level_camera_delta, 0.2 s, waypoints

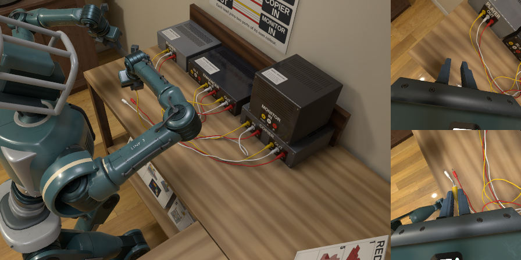R -209 838 992, -18 87 47, 93 0 36, 11. L -304 789 1181, 19 86 47, 93 0 -36, 23. Base. Camera 993, 1 73 68, 100 -2 0

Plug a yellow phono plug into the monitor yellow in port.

R553470476500522501489 L500500500 B500500500
